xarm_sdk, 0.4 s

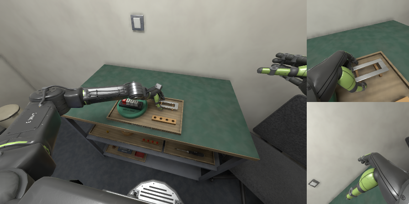R 459 -259 356, 67 72 -18, 73 -68 3, 96, tips 15 -12 123, 21 106 124, 4 106 125, -13 107 122, -28 104 102. L 543 52 29, -1 -50 -87, -100 3 0, 42, tips 15 -8 124, 15 -86 126, 7 -44 74, -10 -40 66, -22 -39 60. Base. Camera 100 15 514, 67 14 -73, 20 -98 0
right.set_servo_cartesian([458.7, -259.3, 355.8, 170.4, -79.2, 56.5])
right.set_gripper_position(850)
right.move_thumb(14.9, -12.0, 123.1)
right.move_index(21.1, 105.6, 124.2)
right.move_middle(3.9, 106.3, 125.3)
right.move_ring(-12.5, 106.7, 121.6)
right.move_little(-28.2, 104.4, 102.2)
left.set_servo_cartesian([543.5, 51.5, 29.0, -179.9, -30.1, -92.0])
left.set_gripper_position(373)
left.move_thumb(14.8, -7.5, 124.2)
left.move_index(15.1, -85.7, 125.6)
left.move_middle(6.7, -43.7, 73.7)
left.move_ring(-10.0, -40.4, 66.0)
left.move_little(-21.5, -39.1, 59.6)
base.move(0.0, 0.0, 0.0)

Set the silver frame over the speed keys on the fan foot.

right.set_servo_cartesian([458.6, -259.4, 355.7, 170.3, -79.3, 56.6])
left.set_servo_cartesian([543.4, 51.8, 28.0, -179.8, -30.1, -91.9])
left.set_gripper_position(310)
left.move_thumb(14.8, -12.5, 124.2)
left.move_index(15.1, -81.7, 125.6)
left.move_middle(6.7, -44.0, 73.3)
left.move_little(-20.8, -39.2, 59.3)
base.move(-0.1, -0.2, 0.0)
